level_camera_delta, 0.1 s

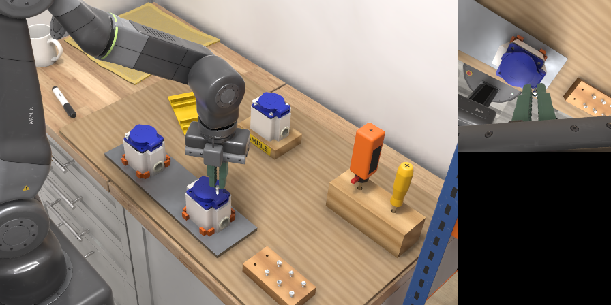R -14 839 852, 0 100 -1, 98 0 -22, 8. Base. Camera 991, 1 67 74, 100 -1 0

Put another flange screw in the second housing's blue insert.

R468495544501500500497 B500500500
